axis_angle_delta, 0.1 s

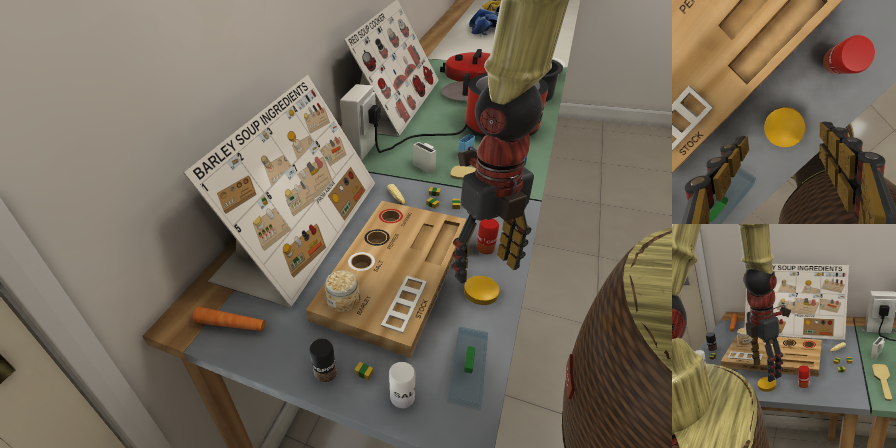R 338 -147 74, -1 0 -100, -75 -66 1, 82. Camera 343 437 618, 32 -72 -62, -94 -34 -9

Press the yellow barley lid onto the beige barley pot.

position: 0.0 0.1 -0.1; rotation: -0.95 0.09 0.31 0.1
